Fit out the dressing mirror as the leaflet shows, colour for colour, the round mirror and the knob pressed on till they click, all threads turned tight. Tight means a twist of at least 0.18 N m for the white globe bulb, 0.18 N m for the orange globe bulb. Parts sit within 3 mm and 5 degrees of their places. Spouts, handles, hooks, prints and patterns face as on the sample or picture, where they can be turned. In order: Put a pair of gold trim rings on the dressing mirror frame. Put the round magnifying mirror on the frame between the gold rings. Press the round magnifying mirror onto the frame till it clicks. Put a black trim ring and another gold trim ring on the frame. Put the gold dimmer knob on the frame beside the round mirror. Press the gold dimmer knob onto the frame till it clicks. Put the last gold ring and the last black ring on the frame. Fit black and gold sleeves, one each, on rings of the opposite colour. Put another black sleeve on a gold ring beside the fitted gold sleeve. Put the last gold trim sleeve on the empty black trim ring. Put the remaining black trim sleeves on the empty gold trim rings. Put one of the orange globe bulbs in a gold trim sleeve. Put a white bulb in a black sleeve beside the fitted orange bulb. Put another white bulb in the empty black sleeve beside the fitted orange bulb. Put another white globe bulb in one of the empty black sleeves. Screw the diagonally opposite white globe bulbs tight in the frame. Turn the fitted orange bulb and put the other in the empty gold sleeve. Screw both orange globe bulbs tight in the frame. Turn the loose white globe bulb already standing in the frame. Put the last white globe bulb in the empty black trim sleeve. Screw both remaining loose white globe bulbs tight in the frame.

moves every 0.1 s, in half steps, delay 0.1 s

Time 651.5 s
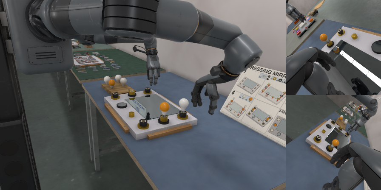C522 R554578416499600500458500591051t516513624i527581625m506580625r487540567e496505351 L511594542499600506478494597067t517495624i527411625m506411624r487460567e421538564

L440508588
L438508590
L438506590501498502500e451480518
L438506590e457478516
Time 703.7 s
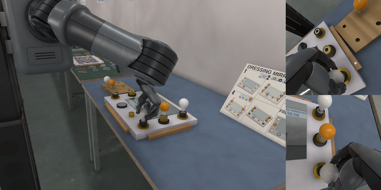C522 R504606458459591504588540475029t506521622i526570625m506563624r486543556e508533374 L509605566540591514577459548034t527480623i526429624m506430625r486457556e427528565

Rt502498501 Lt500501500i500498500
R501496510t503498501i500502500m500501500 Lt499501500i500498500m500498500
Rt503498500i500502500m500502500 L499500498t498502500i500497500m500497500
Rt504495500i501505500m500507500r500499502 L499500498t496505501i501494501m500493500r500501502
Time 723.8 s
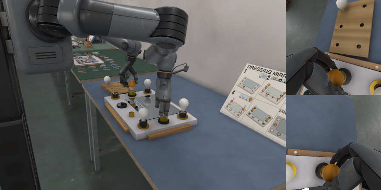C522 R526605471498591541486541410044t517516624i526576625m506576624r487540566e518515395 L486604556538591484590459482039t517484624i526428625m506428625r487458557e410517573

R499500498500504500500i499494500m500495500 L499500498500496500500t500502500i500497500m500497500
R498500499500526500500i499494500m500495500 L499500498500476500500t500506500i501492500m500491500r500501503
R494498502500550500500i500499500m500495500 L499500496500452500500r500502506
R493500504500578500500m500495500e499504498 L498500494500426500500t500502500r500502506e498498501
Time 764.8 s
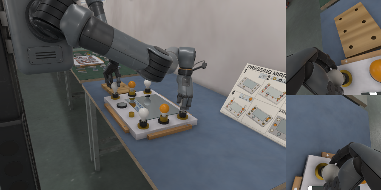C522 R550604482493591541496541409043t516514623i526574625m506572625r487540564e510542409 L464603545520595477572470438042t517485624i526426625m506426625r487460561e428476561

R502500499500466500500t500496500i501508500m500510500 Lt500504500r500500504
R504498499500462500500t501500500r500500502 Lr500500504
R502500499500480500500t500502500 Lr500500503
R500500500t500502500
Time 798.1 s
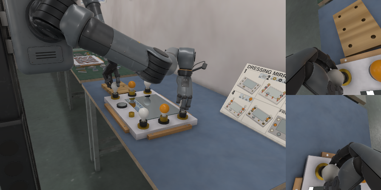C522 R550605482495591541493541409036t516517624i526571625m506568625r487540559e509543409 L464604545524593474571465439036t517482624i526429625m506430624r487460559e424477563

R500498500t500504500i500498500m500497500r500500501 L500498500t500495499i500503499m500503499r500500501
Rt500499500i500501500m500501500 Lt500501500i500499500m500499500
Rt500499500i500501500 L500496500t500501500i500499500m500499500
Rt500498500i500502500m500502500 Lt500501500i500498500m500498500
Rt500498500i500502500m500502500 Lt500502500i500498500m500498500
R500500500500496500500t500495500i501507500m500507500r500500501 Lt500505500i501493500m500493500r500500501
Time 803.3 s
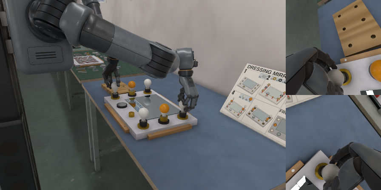C522 R551605482472591530549541423042t517515624i526573625m506573625r487540566e512538406 L463604545525593473571463440041t516485624i526427625m506427625r487460567e423477563

R499500498500516500500i500499500m500495500 Li500502500m500505500
R498500499500536500500m500495500 L500500500t501499500m500501500
R494500500500556500500m500495500 Lt501491499i500504499m500503499r500500499
R492500500500568500500t501508500i499494499m500498499 Lt501483497i499508498m500506497r500500497
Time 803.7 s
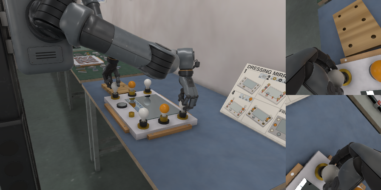C522 R551605482478591535533541415040t516514624i526571625m506569625r487540566e511540407 L463604545525593473571464440039t516485624i526429625m506429625r487460567e423477563

R494500500500560500500t501515498i499490498m500495497r500500497 Lt501479497i499510498m500509497
R496500501500546500500t502521496i499488497m500491496e498504507 Lt502481497m500509497r500500497
R496500501500526500500t501514498i499491498m500494498r500500497 Lt502480497i499511498m500510497r500500497
Rm500494498r500500497 Lr500500497
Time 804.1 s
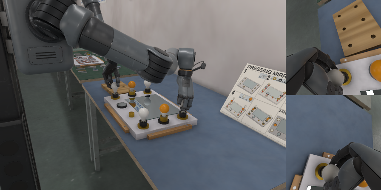C522 R550605482493591541497541409036t516517623i526570625m506568624r487540564e510542408 L463604545525593473571463440036t516482623i526429625m506430624r487460563e423477563

Rr500500497 Lt502480496r500500497
Rt502515498i499490498m500493498r500500497
R500498500t501510499i499493499m500495499 Lt501485497i499509498m500508498
Rt500503500i500498500m500498500r500500501 Lt500495499i500503499m500503499r500500501
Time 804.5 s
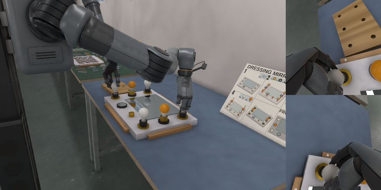C522 R550605482494591541496541409036t516516624i526570625m506568624r487540560e510542408 L463604545525593473571463440036t516482624i526429625m506430624r487460560e423477563

R501498502t500499500i500501500m500501500 L500498500t500501500i500499500m500499500
Rt500499500 Lt500501500
Rt500498500i500501500m500502500 L502498499t500501500i500498500m500498500
R500500500t500497500i500502500 Lt500502500i500498500m500498500
R500500500500496500500t500495499i501507499m500507499r500500501 Lt500505500i501493500m500493500r500500501
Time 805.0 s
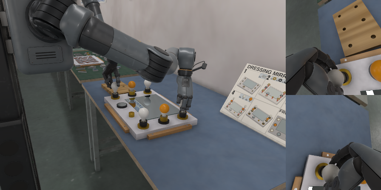C522 R550605482494591541496541409041t516514624i526573625m506571625r487540561e510542408 L464603545525593473571463440041t516484624i526427625m506427625r487460561e423477563

R502500499500478500500t501495500i501511499m500512499r500500503 Lt501505500i501491500m500491500r500500503
R504500499500452500500t501498500i501508500m500509500r500500504 Lt501502500i501494500r500500504
R506500500500426500500t501501500i500503500 L498500499r500500504
R507500502500416500500t500502500r500500502 Lr500500503
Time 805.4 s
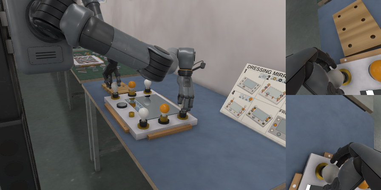C522 R551605482483591538519541411056t517510623i527583625m506582624r487540565e511540407 L464603545525593473571463440053t517489624i527419625m506418625r487460564e423477563

R504500501500442500500i500499500
R500500500500478500500r500500501
hold
hold
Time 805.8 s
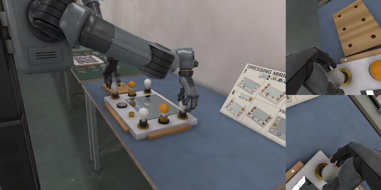C522 R551605482472591530548541423054t517511623i527582625m506582625r487540566e511539406 L463603545525593473571463440053t517488624i527419625m506418625r487460566e423477563

Rt500503500i500497500m500497500 Lt500497500i500503500m500503500
R501498502t500505500i500495500m500495500 Lt500495500i500505500m500505500
Rt500505500m500495500 Lt500495500i500505500m500505500
R500500500t500504500i499495500m500495500 Lt500496500i499505500m500506500
Rt500504500i499495500m500495500 Lt500496500i499506500m500505500
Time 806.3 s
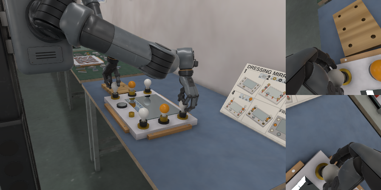C522 R551605482472591530548541422045t517516623i526577625m506577625r487540566e511539407 L463603545525593473571463440044t517484624i526424625m506423625r487460566e423477563

R499500498500504500500t500499500i499494500m500495500 Lt500501500i499506500m500506500
R498500499500518500500i499494500m500495500 Li499506500m500506500
R498500499500536500500i500497500m500495500e499502504 Li500501500m500506500
R495500497500556500500i500500499m500495500 L502498499t500494499i500503499m500501499
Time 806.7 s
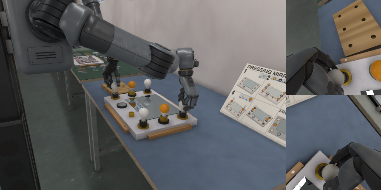C522 R551605482475591533540541418040t517515624i526572625m506571625r487540566e511539407 L463603545525593473571464440039t517485624i526429625m506429625r487460566e423477563

R491500498500566500500t501506500i500496499m500498499 Lt501485498i500506498m500504498r500500498
R494500500500560500500t501513499i499492499m500495498r500500498 Lt501479496i499510497m500508496r500500497
R494500502500546500500t501520497i499489498m500492497r500500497 Li499512497m500510496r500500497
R496500501498526501500t501514498i499492498m500494498r500500497 Lt502481496i499513497m500511496r500500497
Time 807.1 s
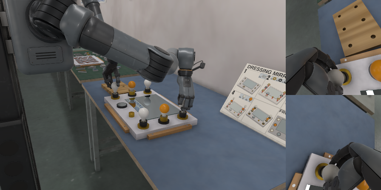C522 R551605482492591541501541409037t517517624i526571625m506570625r487540565e510543408 L464603545525593473571464440036t516481623i526428625m506429625r487460564e423477563

Ri499491498r500500497 Lr500500497
R498500501500500500500t501516497i499490498m500493497r500500497 Lm500510497r500500497
Rr500500497 Lr500500497
Rt502518496i499489497m500492497r500500497
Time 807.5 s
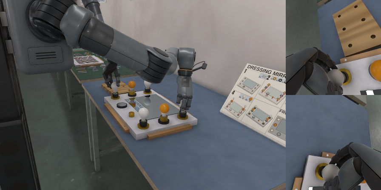C522 R550605482495591541494541409036t517518624i526571625m506570624r487540561e509543409 L464603545525593473571463440036t516481623i526429625m506429625r487460560e423477563

Rt501514498i499491498m500493498 Lt502485498i499509499m500508498
R499500498t500505500i500497500m500498500r500500501 Lt501495499i500503499m500503499r500500501
Rt500499500i500501500m500501500r500500502 L498500501t500501500i500499500m500499500
Rt500499500i500501500m500501500 L500500500t500501500m500499500
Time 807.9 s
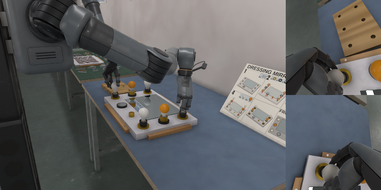C522 R550605482494591541495541409038t516516624i526572625m506570625r487540561e509543409 L463603545525593473571463440038t516483623i526428625m506428625r487460560e423477563

Rt500499500i500502500m500502500 Lt500502500i500498500m500498500
Rt500498500i500502500m500503500 Lt500502500i500498500m500498500
R500500500500496500500t500495500i501507500m500507500r500500501 Lt500505500i501493500m500493500r500500501
R502500501500474500500t500493500i501509500m500509500r500500503 Lt500505500i501493500m500492500r500500504
R506500500500450500500t500497500i501506500r500500504e509484493 L498500499t500503500r500500505
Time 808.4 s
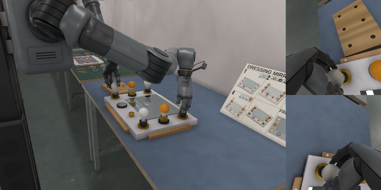C522 R550605482493591541498541409048t517512624i526577625m506576625r487540562e510542409 L464603545525593473571463440048t516487623i526422625m506423625r487460561e423477563

R508498500500424500500t500501500r500500504 Lr500500504
R509498502500410500500 L498498499r500500503
R504500501500440500500 L498498499498500499500
R500500500500478500500
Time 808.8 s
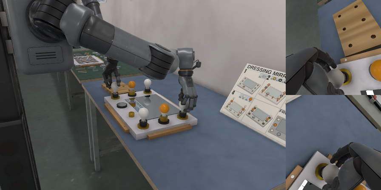C522 R551605482473591530546540421053t517512624i527581625m506581625r487540566e512539407 L463603545525593473571463440053t516489623i527419625m506418625r487460566e422477564

L500500500t501499500
hold
Rt500503500i500498500m500497500 Lt500496501i500503500m500503500
Rt500505500i500495500m500495500 L500502500t500494501i500505500m500505500
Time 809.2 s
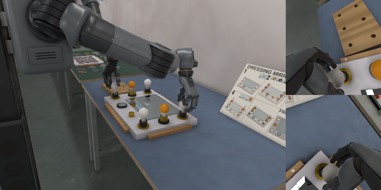C522 R551605482471591529550540423052t517512624i527581625m506581625r487540566e512539406 L463603545526593472571462440051t517487624i527420625m506419625r487460566e422477564

R498500501t500505500m500495500 L501502502t500495500i500505500m500506500
Rt500505500i499494500m500495500 L501502502t500496500i500505500m500506500
Rt500499500i499494500m500495500 Lt500501500i499505500m500506500
Ri499493500m500495500 Li499506500m500506500
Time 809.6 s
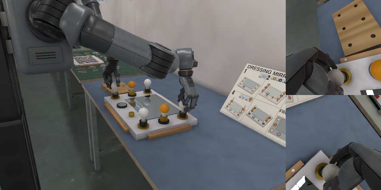C522 R551605482471591530550540423042t517516624i526574625m506574625r487540566e512539406 L463604545526593472571462440041t516484624i526426625m506427625r487460566e422477564

R499500498500504500500i499493500m500495500 Li499506500m500506500
R499498498500518500500i500498500m500495500 L500500500t500499500i500501500m500501500
R496498499500536500500i500500499m500495500 Lt501490498i500503499m500503498r500500499
R494500500500554500500t500502500i500497499m500499500e496506507 Lt502483497i500507498m500506497r500500497
